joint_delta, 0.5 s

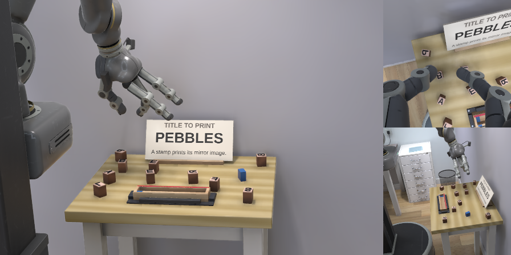R joints 22 30 17 119 128 -15 -25, 629 -80 170, 40 -10 -91, -27 -96 -1, 32, tips 0 -29 176, 30 126 155, 0 26 178, -30 126 155. Torso joints 809. Camera -920 -499 587, 95 16 -29, 16 -99 -3

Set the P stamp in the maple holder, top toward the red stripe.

R437635529348609328552501t500500500i500500500m500500500r500500500
